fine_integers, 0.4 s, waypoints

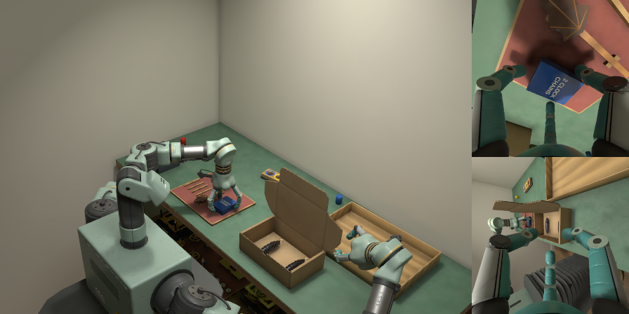R 548 -278 1041, 35 74 -58, -47 -39 -79, 44, tips 0 -31 147, 26 15 147, -26 15 147. L 572 321 838, 0 0 -100, 43 90 0, 87, tips 0 52 147, 44 -26 147, -45 -26 147. Base. Camera -423 -902 2016, 56 65 -52, 77 -64 2
54764,-27843,104111,-20523,7571,-1007,4428,0,-3065,14701,2586,1518,14691,-2567,1510,14680,57182,32070,83758,6908,30611,-14,8721,0,5205,14692,4432,-2582,14711,-4453,-2584,14706,0,0,0

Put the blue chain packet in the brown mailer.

54747,-27860,104121,-20529,7569,-1012,4537,0,-2976,14622,2596,1470,14666,-2655,1548,14655,57195,31978,82821,6908,30589,-3,8773,0,5228,14692,4460,-2606,14712,-4481,-2608,14707,-14,-26,-5
